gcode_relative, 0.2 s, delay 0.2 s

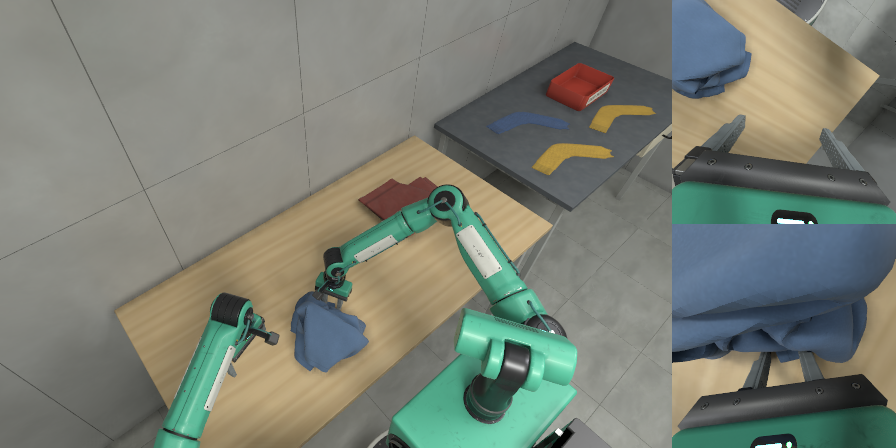R 599 -48 16, -5 14 -99, 89 46 2, 40. L 524 283 242, 0 0 -100, -34 94 0, 110. Base. Camera 7 396 1287, 51 -41 -76, -63 -78 -1

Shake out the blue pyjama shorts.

T1 G91 G1 X0.0 Y0.3 Z-0.3 A-0.1 B0.1 C0.0 S35.0
